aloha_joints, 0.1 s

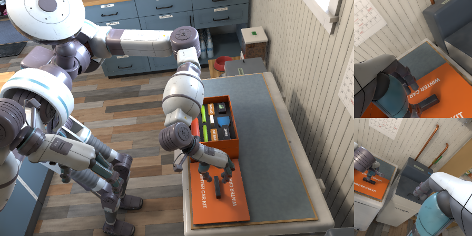R joints 17 76 62 129 91 -107 27, 426 -503 418, 0 -1 -100, 100 0 0, 119, tips 21 -14 152, 30 130 154, 6 130 155. L joints 118 1 -100 92 52 -90 106, 709 -248 96, 4 1 -100, -98 -20 -4, 32, tips 22 -31 153, 34 -84 155, 9 -84 155. Torso joints 438. Base. Camera 801 -865 1018, -22 69 -69, 97 19 -13
[2.058, 0.014, -1.745, 1.597, 0.911, -1.568, 1.847, 0.27, 0.022, -0.031, 0.153, 0.034, -0.084, 0.155, 0.009, -0.084, 0.155, 0.289, 1.324, 1.088, 2.245, 1.584, -1.861, 0.466, 1.00, 0.021, -0.014, 0.152, 0.030, 0.130, 0.154, 0.006, 0.130, 0.155, 0.438, 0.000, 0.000, 0.000]

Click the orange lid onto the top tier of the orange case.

[2.045, 0.013, -1.752, 1.593, 0.898, -1.561, 1.851, 0.27, 0.021, -0.031, 0.154, 0.034, -0.084, 0.155, 0.009, -0.084, 0.155, 0.288, 1.324, 1.087, 2.244, 1.583, -1.860, 0.466, 1.00, 0.021, -0.014, 0.152, 0.030, 0.130, 0.154, 0.006, 0.130, 0.155, 0.438, 0.000, 0.000, 0.000]
